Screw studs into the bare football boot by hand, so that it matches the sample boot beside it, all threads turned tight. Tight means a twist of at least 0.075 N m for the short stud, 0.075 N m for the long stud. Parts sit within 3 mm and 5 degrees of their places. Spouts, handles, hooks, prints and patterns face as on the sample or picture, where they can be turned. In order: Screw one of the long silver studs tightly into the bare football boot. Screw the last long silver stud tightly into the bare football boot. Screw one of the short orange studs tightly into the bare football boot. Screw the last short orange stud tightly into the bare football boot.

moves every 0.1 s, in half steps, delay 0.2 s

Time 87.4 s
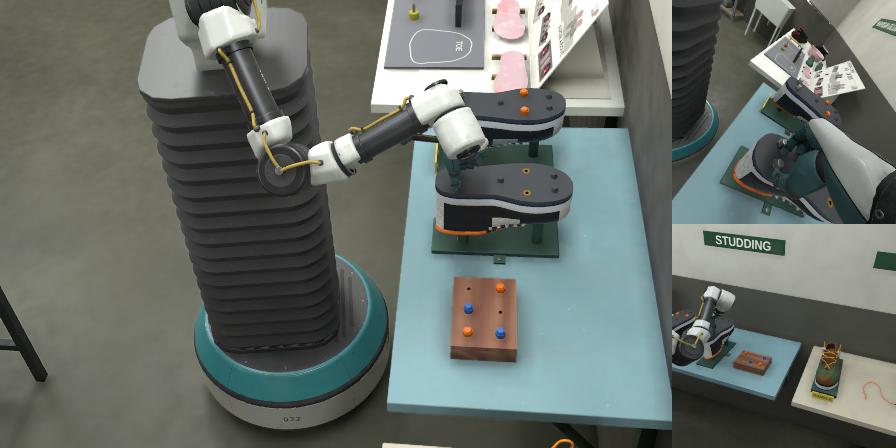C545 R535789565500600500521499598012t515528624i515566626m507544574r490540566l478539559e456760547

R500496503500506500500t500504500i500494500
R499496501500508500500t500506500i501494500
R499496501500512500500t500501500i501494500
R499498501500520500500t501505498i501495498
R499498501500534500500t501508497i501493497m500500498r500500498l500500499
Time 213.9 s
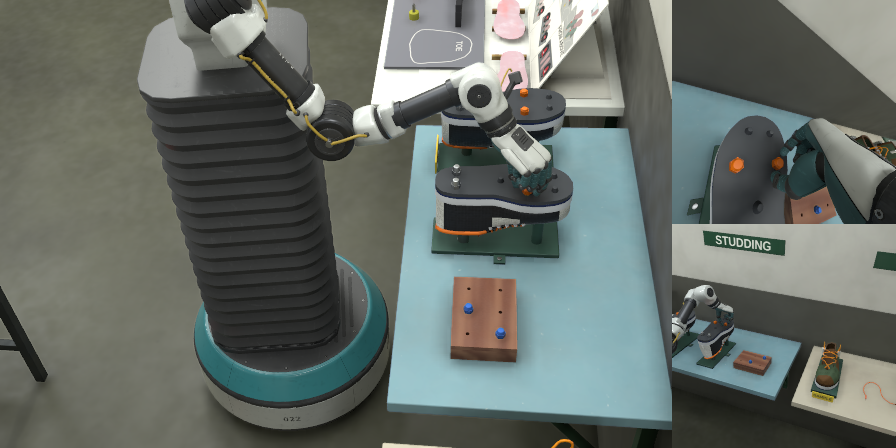C545 R568791557499600500584501446015t515526624i515568625m506544571r490540564l478539557e475771587

R497496503503392500500m500500502l500500501
R497496503503394500500m500500502l500500501
R499496501503396500500
R500496503503396500500
R499496501503400500500
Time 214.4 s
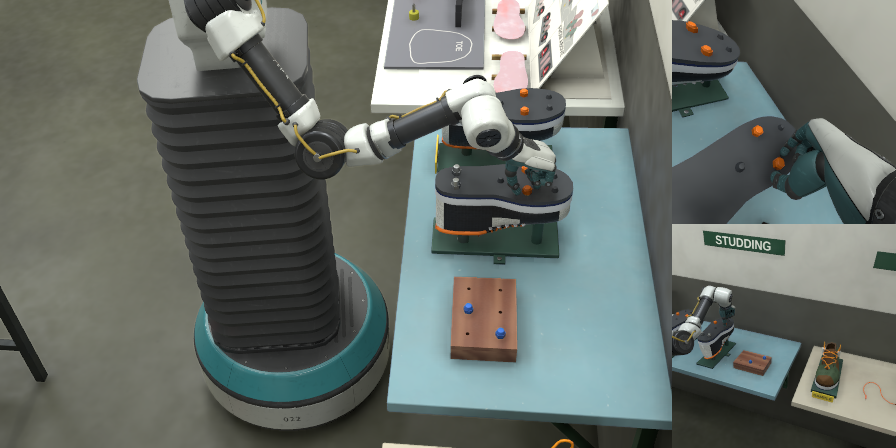C545 R568791557499600499592501539015t515526624i515568625m506543574r490540566l479539559e472765566

R497496503501416499500
R497496503500432500500
R497498503500442500500
R497496503500450500500
R496496504500470500500
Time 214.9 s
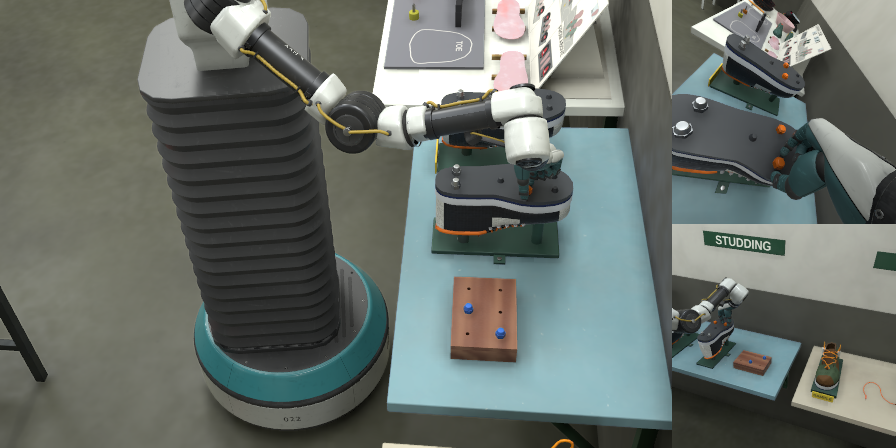C545 R568791557500600500538500592015t515526624i515568625m506543574r490540566l479539560e488749565

R496494504500488500500
hold
hold
hold
Rt500501500i500498500
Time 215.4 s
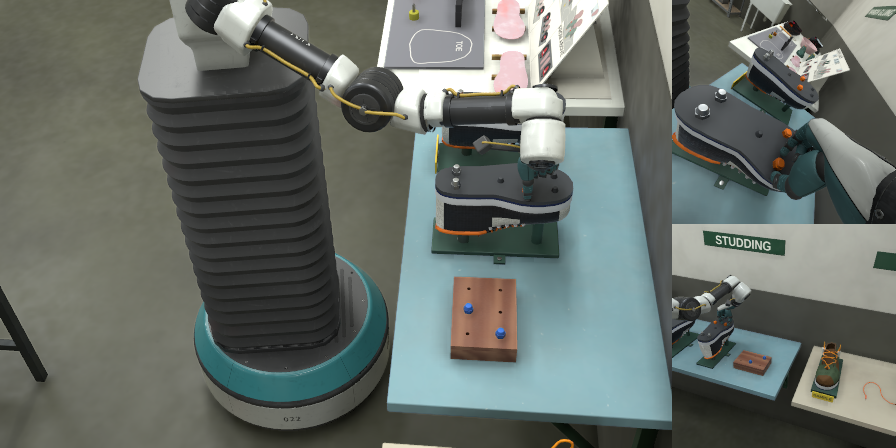C545 R568791557500600500520500598015t515526624i515568625m506543574r490540566l479539560e496739568

R497496503497502500500t500505500i500495500
R497496503499504499500i500495500
R496496504500506500500t500505500i500494500
R496496501500508500500t500504500i501494500
R497498503500512500500t500504500i501494500
R497498503500518500500t500502499i500496499
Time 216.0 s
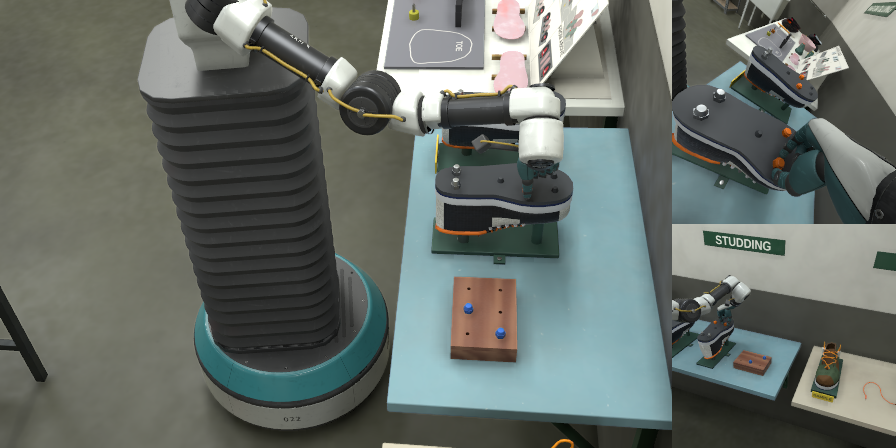C545 R568791557500600500523500597007t515531624i515562626m506543574r490540566l479539560e495741568

R497498503500534500500t501508497i501490496m500500498r500500498l500500498
R497498500500552500500t502515495i503485494m500500497r500500497l501500497
R497496500500572500500t502517495i503484494m500500497r500500497
R496496501499588499500t502516495m500500497r500500497l501501497
R496496501499598499500m500500497r500500497
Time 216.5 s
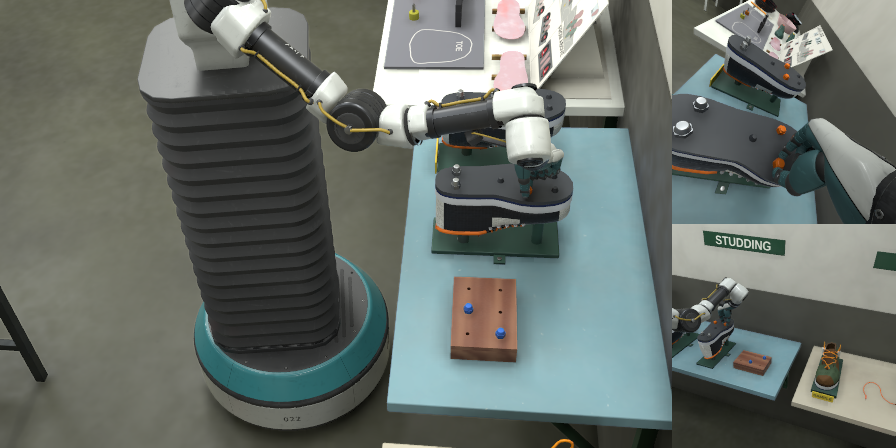C545 R568791557500600500547500588004t515533624i516559625m506544573r490540564l479539558e487750565

R497496503500602500500m500500497r500500497l500500498
R499496501500604500500t503515495m500500497r500500497l500500498
R499496501500608500500
R497496503500606500500m500500497r500501497l500501498
R497496503499606501500
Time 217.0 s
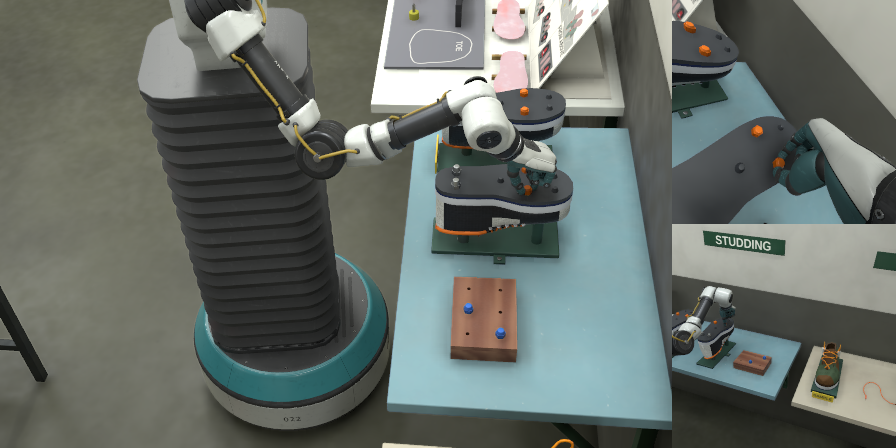C545 R568791557499600500598501520003t515534624i516560626m506544568r490540560l479540554e471766568

R497498503499606501500m500500497
R497496503499608501500m500501498r499501499l500501499
R497496503497606503500
R497496503497608503500
R497496503499608501500m500500499r500502499
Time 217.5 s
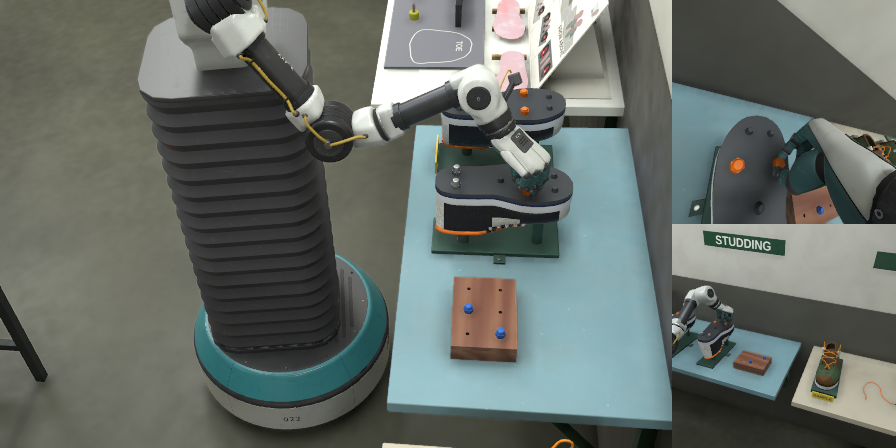C545 R568791557500600502572501431003t515533624i516559626m507544564r490541557l479541552e476771588

R497496503499604501500
R497496503499592501500
R497496503500576500500
R496496501500548500500
hold
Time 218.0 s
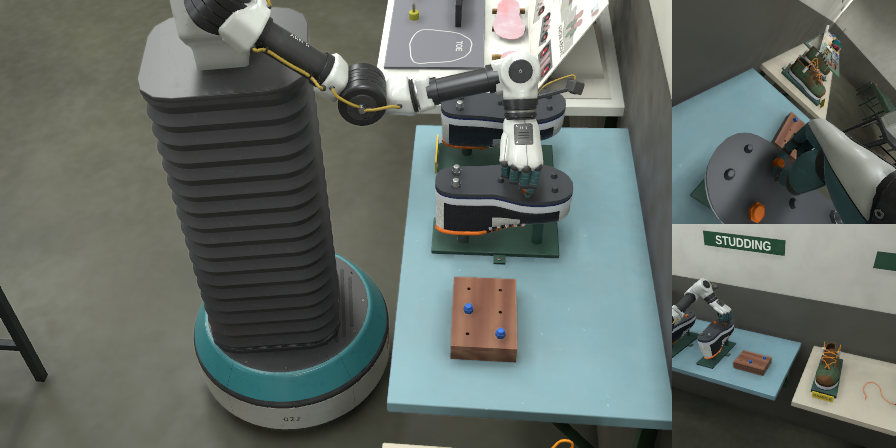C545 R568791557500600500487500401004t516533624i516559625m507545563r490543556l478541551e493757598

R497496503500504500500
hold
hold
R499494501500496500500t502513496i502486495
R499494501500490500500t501506498i501494498
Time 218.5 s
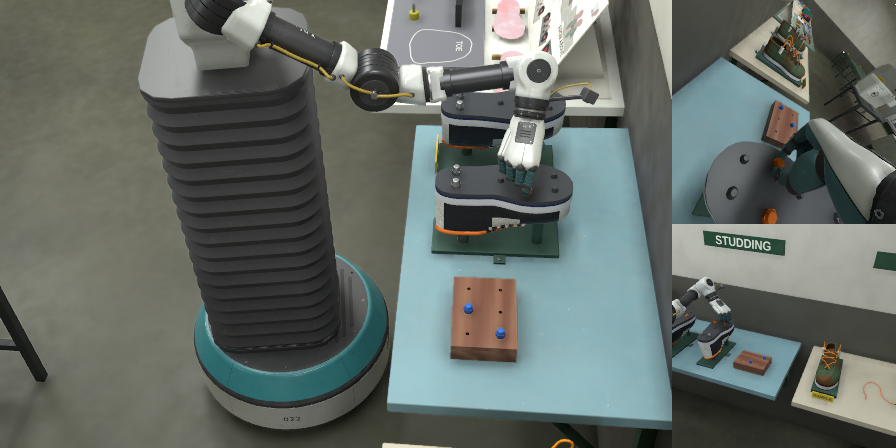C545 R568791557500600500466500406004t516533624i516559625m507545563r490543556l478541551e498750598

R497494503500478500500t500499500i500501500
R499494501500462500500t500497500i500503500
R499494501501436499500t500496500i500504500
R499494501501410499500t499494500i499507500m500499504r500498504l500500502
R496496501499396499500t499497500i499505500m500499506r500499503l500499503
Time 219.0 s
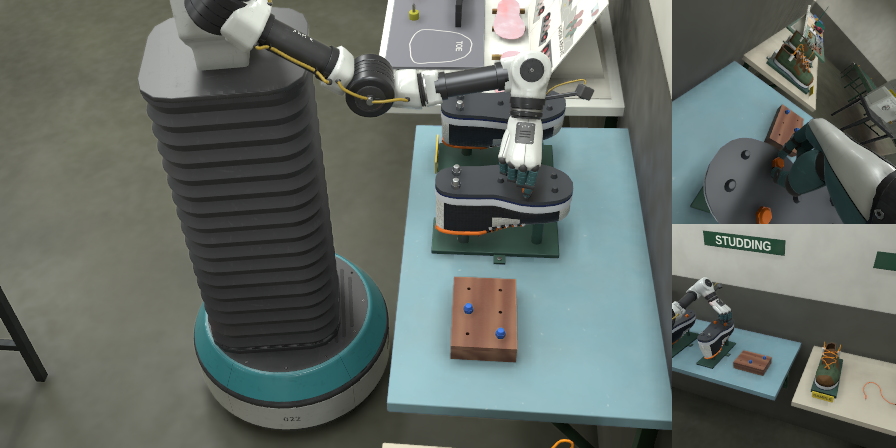C545 R568791557499600501481500402007t516531624i516561626m507545563r490543556l478541551e495755598

R499496501499394499500m500500507r500498506l501498506
R499496501500394500500m500500503r500499504
R500496503500392500500m500500502r500500504l500500503
R500496503500392500500m500500502r500500502l500500502
R499496501500394500500r500500502
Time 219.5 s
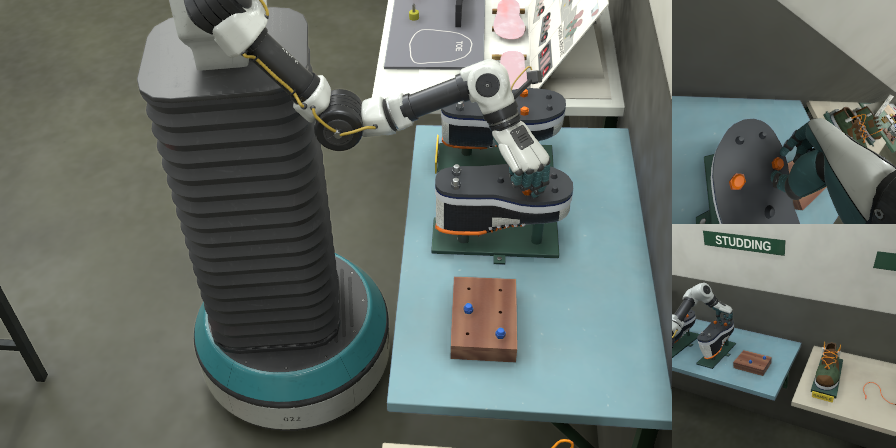C545 R568791557499600501565501424014t515527624i516568626m507544570r490541562l479539557e478769590

R499496501501396499500m500500502
R497496503501394499500m500500502r500500502l501500501
R498496504503392500500m500500502r500499501
R500496503501394501500m500500502r500499501l500500501
R499496501501396501500
